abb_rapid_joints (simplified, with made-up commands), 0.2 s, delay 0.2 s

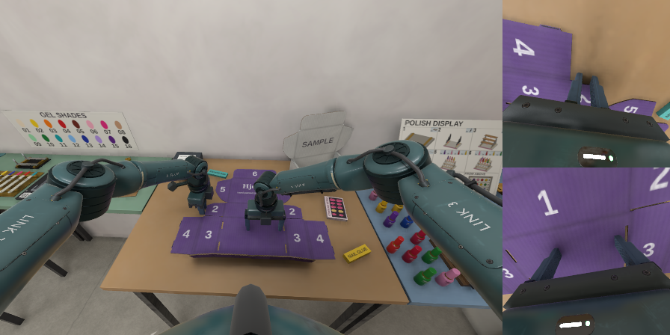R joints 83 5 -126 65 -81 53 -120, 502 -45 835, 2 0 -100, -2 -100 0, 100. L joints 76 14 -117 44 -80 60 -64, 581 183 833, 1 4 -100, 100 -9 1, 16. Torso joints 492. Base. Head 0 40. Camera 110 1 1430, 77 0 -64, 0 -100 0
T_ROB_R: MoveAbsJ [82.7,5.4,-126.3,64.6,-80.6,53.2,-120.3], v10, fine, tool0;
T_ROB_R: g_MoveTo 99.6;
T_ROB_L: MoveAbsJ [76.3,13.9,-116.9,44.0,-80.0,60.5,-63.7], v10, fine, tool0;
T_ROB_L: g_MoveTo 15.9;
Set_torso [492.4];
Set_base [0.0,0.0,0.0];
Set_head [-0.1,40.1];

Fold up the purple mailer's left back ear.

T_ROB_R: MoveAbsJ [80.4,4.8,-126.8,62.5,-81.0,52.1,-122.1], v60, fine, tool0;
T_ROB_R: g_MoveTo 100.0;
T_ROB_L: MoveAbsJ [81.1,20.7,-120.6,61.6,-89.3,48.7,-47.8], v400, fine, tool0;
T_ROB_L: g_MoveTo 16.0;
Set_torso [491.2];
Set_base [0.1,-0.1,0.0];
